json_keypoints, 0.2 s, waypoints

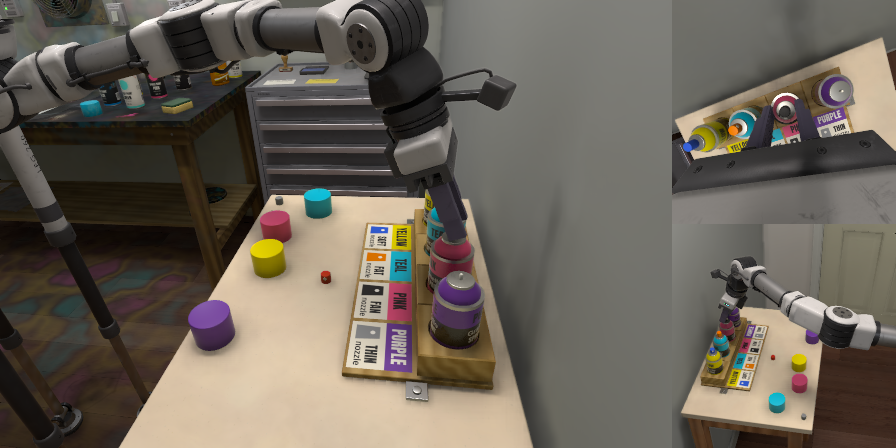R 920 -317 990, 36 -14 -92, -35 -94 0, 30. Camera 766 -722 1248, 3 85 -52, 100 -6 -6
{"arm": {"points": [876.2, -300.7, 1101.1, 928.3, -293.6, 990.3, 910.9, -340.5, 990.5]}}

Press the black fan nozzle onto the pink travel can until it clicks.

{"arm": {"points": [879.1, -301.8, 1111.0, 931.3, -294.8, 1000.3, 913.8, -341.7, 1000.5]}}
